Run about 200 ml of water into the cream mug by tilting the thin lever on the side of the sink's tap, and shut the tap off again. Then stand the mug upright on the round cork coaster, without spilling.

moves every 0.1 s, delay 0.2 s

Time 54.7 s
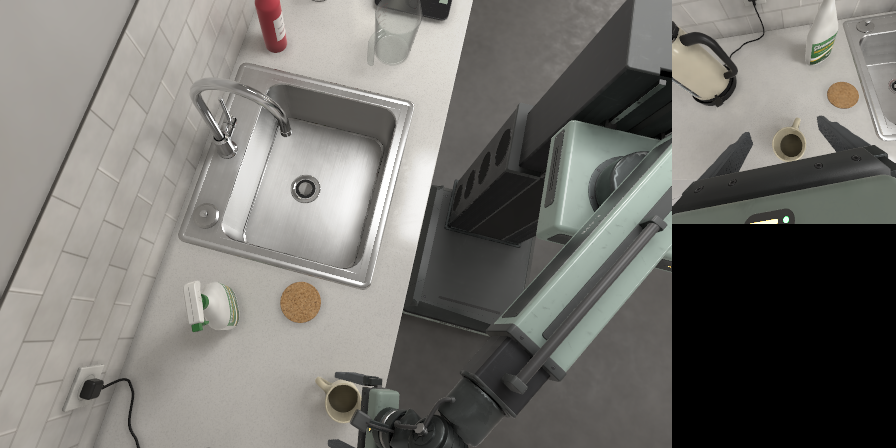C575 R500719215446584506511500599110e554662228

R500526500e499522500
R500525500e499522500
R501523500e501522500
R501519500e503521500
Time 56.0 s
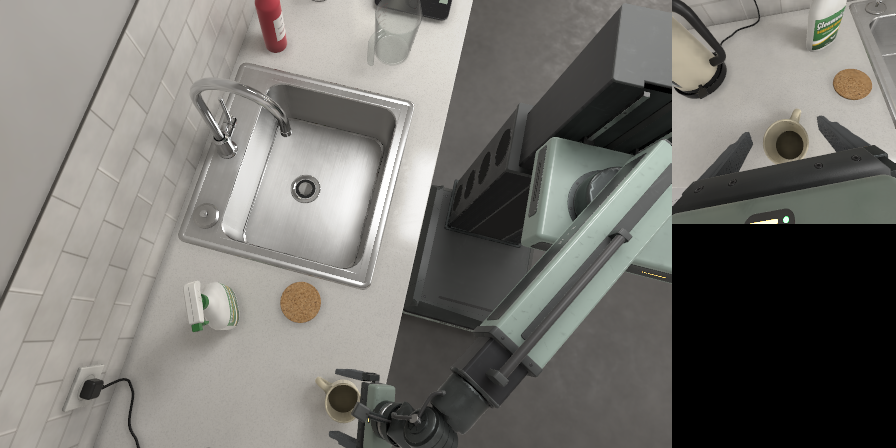C575 R500736215444583506511500599110e556681228

R500526500e497522500
R500529500e496522500
R500528500e497522500
R500525500e499522500
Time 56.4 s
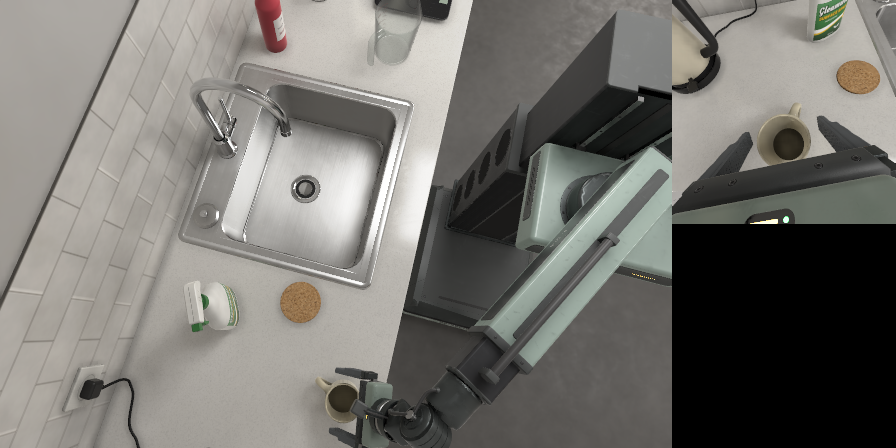C575 R500745215445583506511500599110e555688228

R500520500e503522500
R500512500e503514500
hold
hold
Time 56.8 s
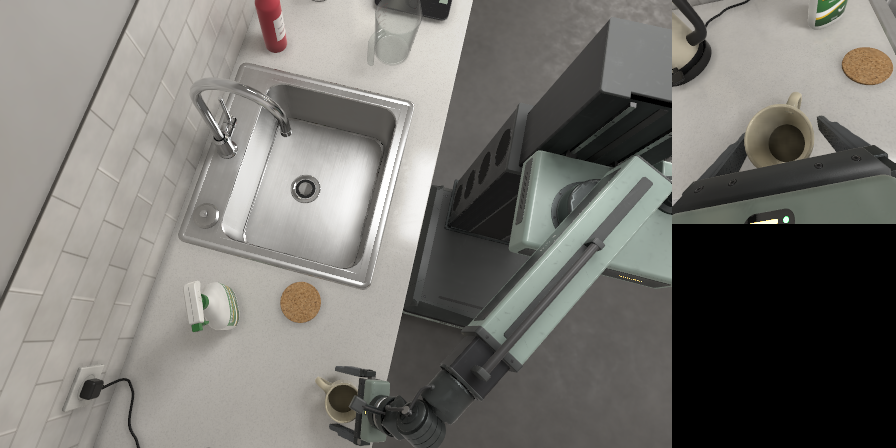C575 R500755215444583506511500599110e555698228

hold
hold
R500500499
R499500498500500500460
R499500498500500500460
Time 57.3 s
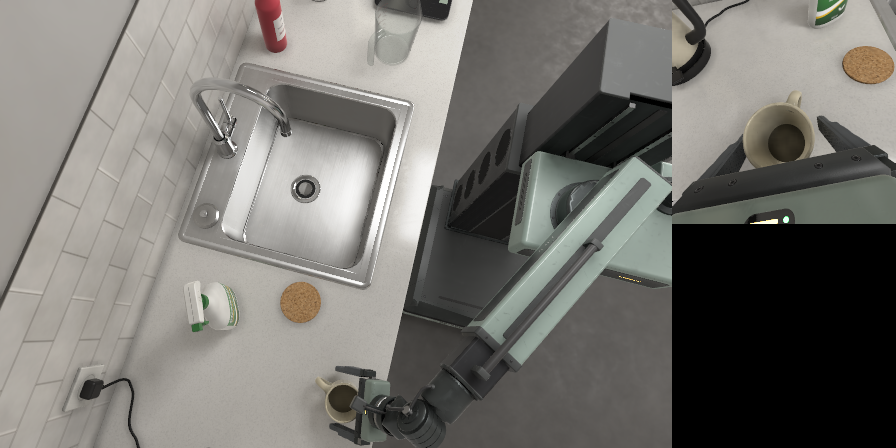C575 R500755215444583506511500599110e555699228

R499500499500500500460
hold
R500500500500500500460
R500500500500500500460
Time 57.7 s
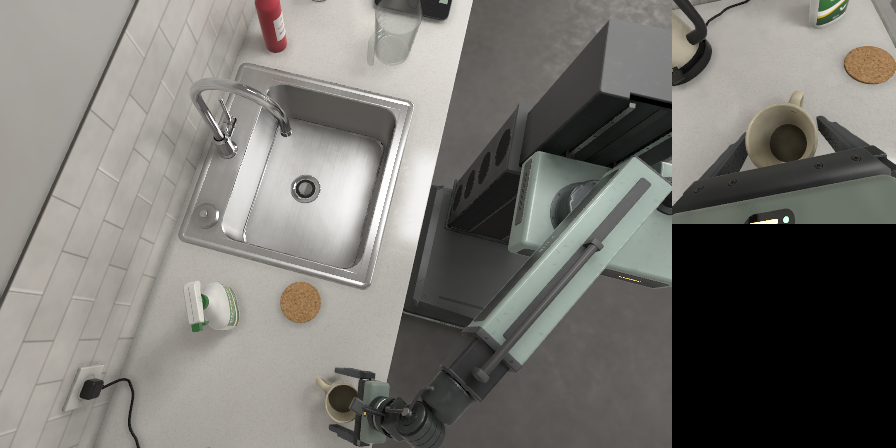C575 R499755214444583506511500599093e555699228

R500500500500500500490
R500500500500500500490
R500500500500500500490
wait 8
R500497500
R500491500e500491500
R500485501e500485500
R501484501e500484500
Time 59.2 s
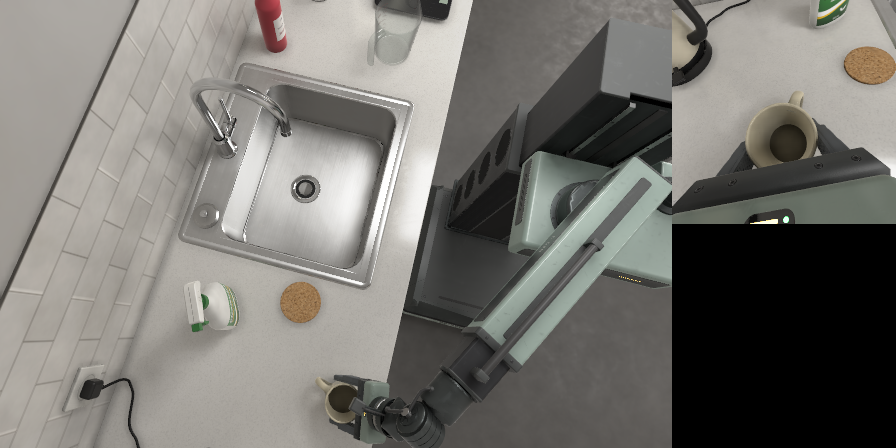C575 R499754214444583506511500599078e555699228

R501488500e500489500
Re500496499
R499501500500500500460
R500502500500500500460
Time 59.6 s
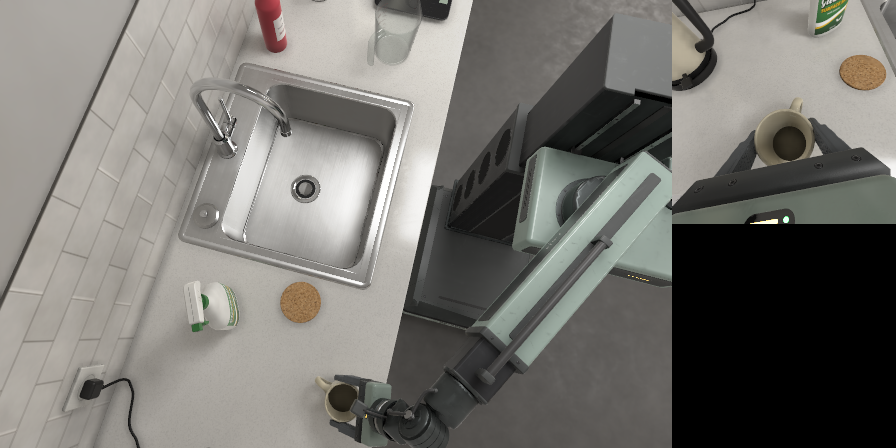C575 R499748214444583506511500599081e555693228

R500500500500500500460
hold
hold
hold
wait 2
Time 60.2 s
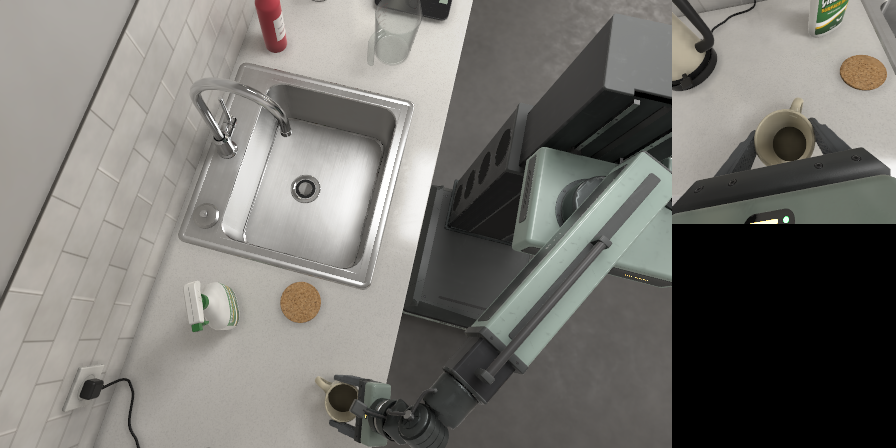C575 R499749214444583506511500599081e555693228

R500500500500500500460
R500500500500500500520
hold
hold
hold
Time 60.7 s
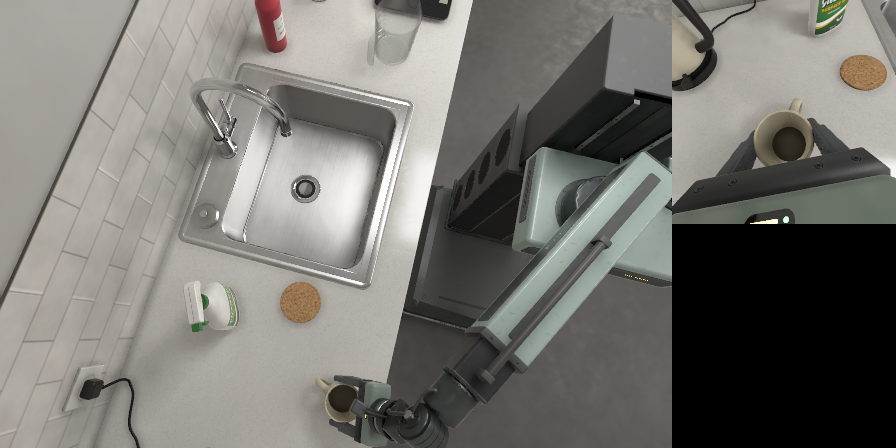C575 R499749214444583506511500599079e555693228

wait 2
R500501500
R500505500e500505500
R500511500e500511500
R500514500e500514500
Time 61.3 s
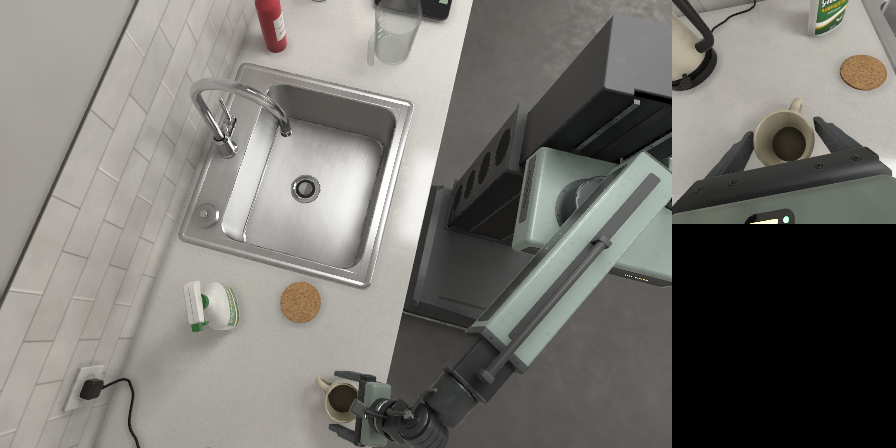C575 R499749214444583506511500599098e555694228

R500510500e500509500
R500503500
hold
hold
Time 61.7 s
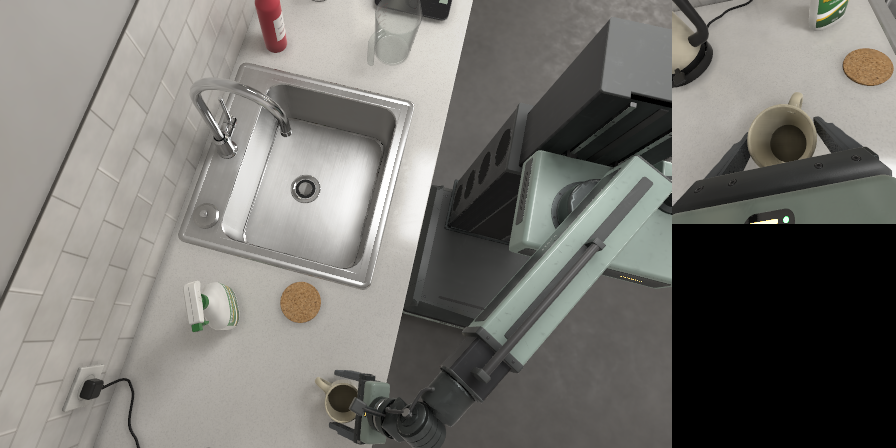C575 R499754214444583506511500599098e555698228

hold
R500500500500500500460
R500500500500500500460
R500500500500500500460
hold
R500500500500500500460
R500500500500500500490
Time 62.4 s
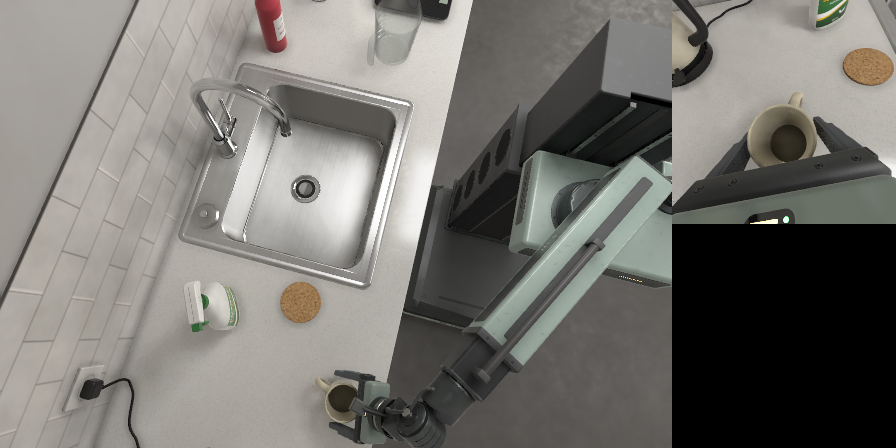C575 R499754214444583506511500599084e555698228

R500500500500500500490
R500500500500500500490
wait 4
R500499500
R500494500e500494500
R500487500e499487500
R500483500e499483500
R501485500e501486500
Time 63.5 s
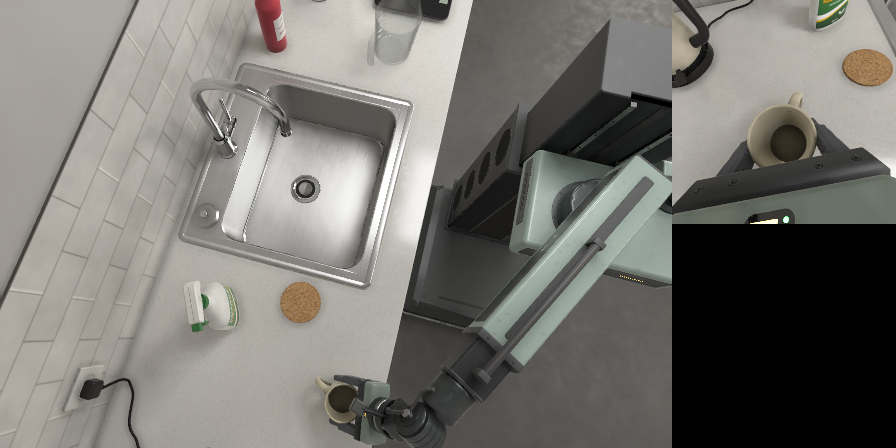C575 R499751214444583506511500599078e555696228

hold
hold
hold
hold
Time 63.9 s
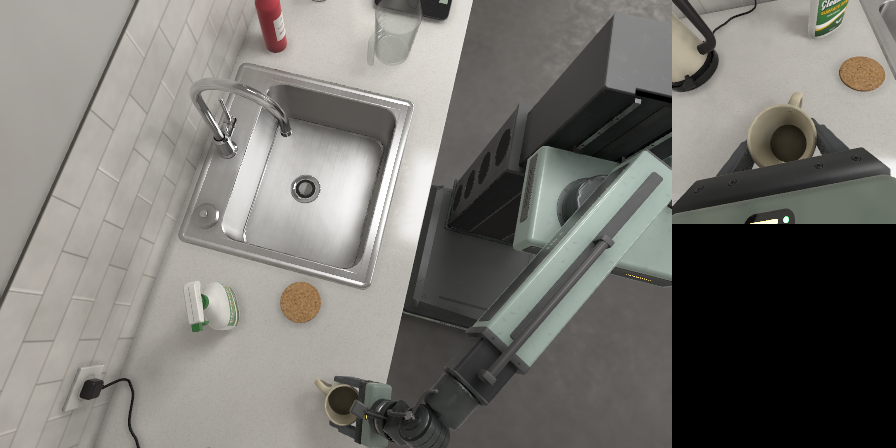C575 R499747214444583506511500599078e555692228

R499499502
R497499508
R494500517500501500500
R490500529500502500500
R486499540500503500500
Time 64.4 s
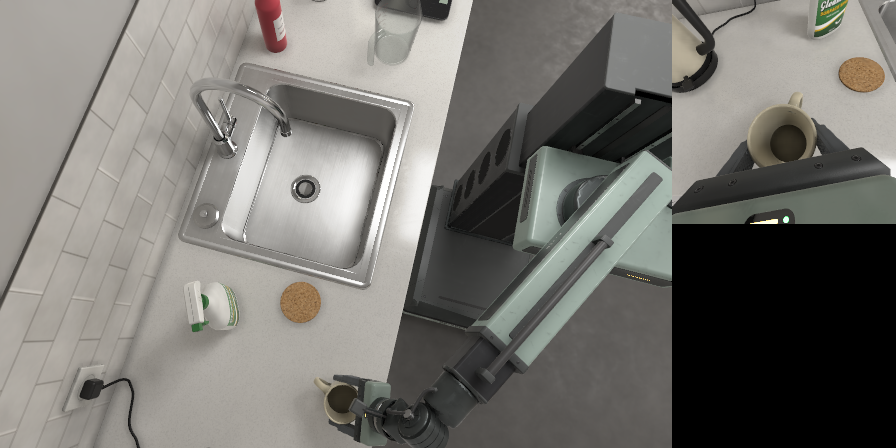C575 R499748216444583506511500599078e555692229

R483499547500503500500
R483499549500503500500
R483499549501503500500
R483499549501503500500
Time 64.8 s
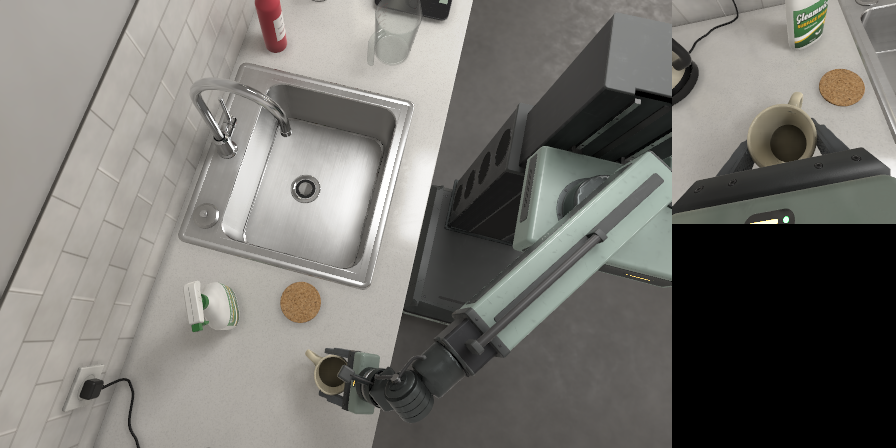C575 R493748232445583508515500599078e550692242

R483499550500503500500
R484499550500503500500
R485499549501503500500
R485499549501503500500
